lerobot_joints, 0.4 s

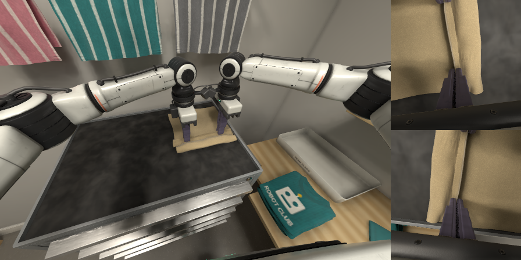R joints 95 33 -95 86 95 -88 -46, 520 -169 982, 0 0 -100, 99 15 0, 2. L joints 89 4 -85 71 87 -94 -15, 499 -25 983, 0 0 -100, -99 -14 0, 2. Torso joints 402. Base. Head -8 45. Camera 150 -11 1374, 70 -10 -71, -14 -99 0
{"right_j1.pos": 95.1, "right_j2.pos": 33.1, "right_j3.pos": -95.1, "right_j4.pos": 85.5, "right_j5.pos": 94.5, "right_j6.pos": -88.0, "right_j7.pos": -46.3, "right_grip.pos": 2, "left_j1.pos": 88.7, "left_j2.pos": 3.9, "left_j3.pos": -85.2, "left_j4.pos": 70.6, "left_j5.pos": 87.1, "left_j6.pos": -93.9, "left_j7.pos": -15.3, "left_grip.pos": 2, "t1.pos": 402.3, "forward.pos": 0.0, "left.pos": 0.0, "turn_left.pos": 0.0, "pan.pos": -8.0, "tilt.pos": 45.1}

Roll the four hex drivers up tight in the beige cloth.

{"right_j1.pos": 94.8, "right_j2.pos": 33.2, "right_j3.pos": -95.2, "right_j4.pos": 85.7, "right_j5.pos": 94.2, "right_j6.pos": -87.6, "right_j7.pos": -46.2, "right_grip.pos": 2, "left_j1.pos": 88.4, "left_j2.pos": 3.9, "left_j3.pos": -85.3, "left_j4.pos": 70.6, "left_j5.pos": 86.9, "left_j6.pos": -93.6, "left_j7.pos": -15.3, "left_grip.pos": 2, "t1.pos": 402.2, "forward.pos": 0.2, "left.pos": 0.0, "turn_left.pos": 0.0, "pan.pos": -8.0, "tilt.pos": 44.9}
